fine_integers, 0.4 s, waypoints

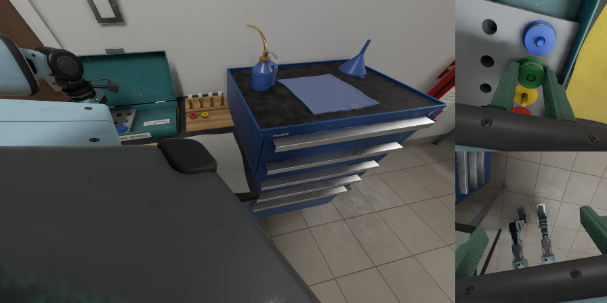R 499 -117 346, 1 0 -100, 0 -100 0, 110. L 76 653 42, 1 0 -100, -41 -91 0, 29. Base. Head 54 49. Camera 177 64 393, 38 54 -75, 81 -58 0
49930,-11741,34568,-31387,-7,-189,11000,7620,65277,4245,30688,-6664,86,2911,0,0,0,9503,8516

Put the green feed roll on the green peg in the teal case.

49925,-11807,34479,-31415,2,-12,11000,7620,65277,3845,30693,-6659,100,2520,11,-23,2,9488,8437
